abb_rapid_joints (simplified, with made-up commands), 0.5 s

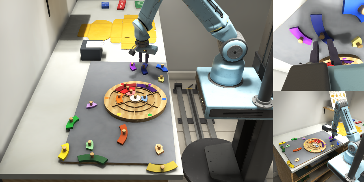R joints 2 37 -24 121 24 32 51, 463 -147 70, 0 0 -100, -94 34 0, 21. Torso joints 520. Base. Camera 462 1224 859, 2 -81 -58, -100 -2 0
MoveAbsJ [1.6,37.0,-24.0,121.5,24.2,32.0,51.1], v10, fine, tool0;
g_MoveTo 21.1;
Set_torso [520.2];
Set_base [0.0,0.0,0.0];

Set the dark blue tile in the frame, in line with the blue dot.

MoveAbsJ [4.2,39.9,-20.7,121.9,28.2,27.4,49.6], v60, fine, tool0;
